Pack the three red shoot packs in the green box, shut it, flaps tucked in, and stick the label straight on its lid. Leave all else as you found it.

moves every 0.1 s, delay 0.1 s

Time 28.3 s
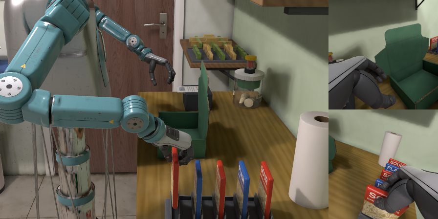C521 R511622497499590543600501500010t515532624i521556626m504558625e416571467 L500622661511582445403521511044t515483625i521424625m504424625e414558720

R506470529502502509500
R507487532504510509500e523491491
R507497532505515509500e523496495
R507501530505517509500
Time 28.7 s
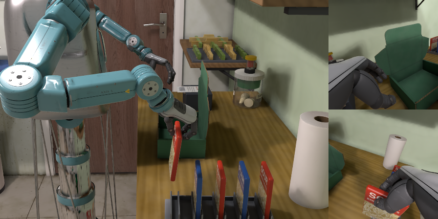C521 R513610507490588546599511499010t515532624i521556626m504558625e425565462 L500622661511582445403521511044t515483625i521424625m504424625e414558720

R508502530505517509500
R508503531504517509500
R507502530504517509500
R507502530505517508500
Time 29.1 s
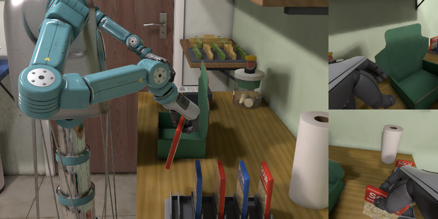C521 R516610522491583554593527474010t515532624i521556626m504558625e437565461 L500622661511583445403521511044t515483625i521424625m504424625e414558720

R507502530505517508500
R507503530505517509500
R506503531505517509500
R506503533505517508500
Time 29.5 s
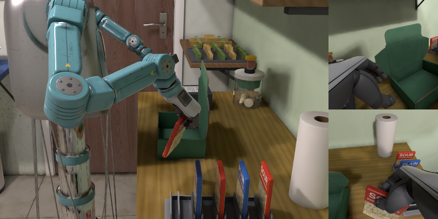C521 R519612535495579562579540455010t515532624i521556626m504558625e449572466 L500622661511583445403521511044t515483625i521424625m504424625e414558720

R505504534505517507500
R504505535505516507500
R503505536506516507500
R502506537506517507500
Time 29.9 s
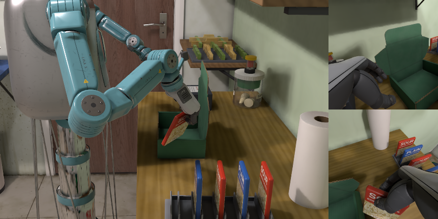C521 R522613550503574567561552440010t514532624i521556626m504558625e459586480 L500622661511583445403521511044t515483625i521424625m504424625e414558720

R501507539506517506500
R500508541507517505500
R499509542508517504500
R498510543508517504500
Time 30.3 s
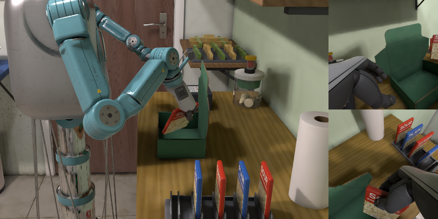C521 R523616567514568572540563433010t514532624i521556626m504558625e463597498 L500622661511583445403521511044t515483625i521424625m504424625e414558720

R497511545507517504500
R497511546507517503500e497512544
R498510546508517503500e496509543
R498510544508517503500e494507543
